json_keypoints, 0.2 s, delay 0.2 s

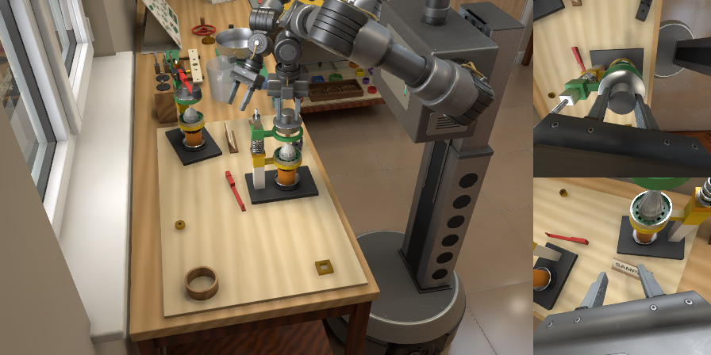R 568 -254 167, 47 33 -82, 57 -82 0, 53. L 448 15 274, 0 0 -100, -97 25 0, 41. Base. Camera 701 1213 1046, -12 -76 -63, -99 17 -2
{"right": {"points": [511.2, -293.1, 265.1, 546.9, -223.9, 166.8, 588.6, -283.3, 166.9]}, "left": {"points": [447.8, 15.3, 394.0, 418.6, 22.9, 274.0, 477.5, 7.8, 274.1]}, "base": [0.0, 0.0, 0.000]}

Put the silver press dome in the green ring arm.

{"right": {"points": [510.9, -293.1, 265.3, 546.6, -223.9, 167.1, 588.3, -283.3, 167.2]}, "left": {"points": [442.9, 14.7, 380.3, 419.5, 21.7, 259.7, 472.7, 8.1, 261.0]}}
